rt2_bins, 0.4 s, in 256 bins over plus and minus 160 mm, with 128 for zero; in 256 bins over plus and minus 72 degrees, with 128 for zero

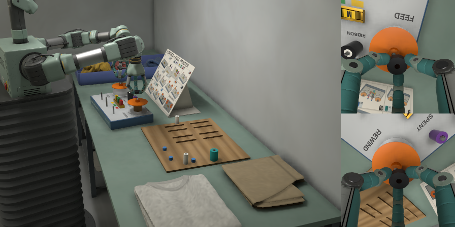R 537 -79 163, 0 -1 -100, 99 15 0, 26, tips 0 -19 146, 19 11 146, -19 11 146. L 563 195 164, -11 1 -99, -57 82 7, 26, tips 0 19 146, 19 -11 146, -18 -10 146. Base. Camera -274 -1833 866, 46 80 -40, 87 -50 0

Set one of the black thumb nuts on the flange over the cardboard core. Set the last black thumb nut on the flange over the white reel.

0 128 125 127 128 128 128 235 128 128 128 128 128 128 128 128 128 128 126 128 128 128 128 236 128 128 128 128 128 128 128 128 128 128 127 128
